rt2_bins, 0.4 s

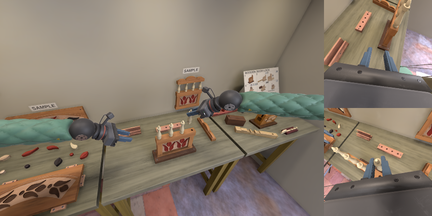R 633 -232 283, 49 58 -65, 77 -64 1, 18. L 572 109 210, 27 -73 -63, -94 -34 -1, 35. Camera 147 -12 687, 80 -10 -59, -13 -99 0

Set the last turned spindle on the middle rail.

0 108 121 122 128 128 128 255 128 128 128 128 128 128 175
